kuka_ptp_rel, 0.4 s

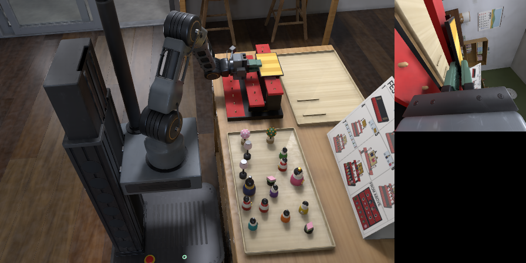R joints -58 31 121 -117 77 65, 449 321 135, 100 -3 1, -1 0 100, 9. Torso joints 349. Base. Camera 175 -831 962, 0 70 -72, 100 -6 -6

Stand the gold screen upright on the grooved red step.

PTP_REL {A1 -0.06, A2 -0.52, A3 -0.01, A4 0.38, A5 -0.09, A6 -0.56}
GRIP(0.0)
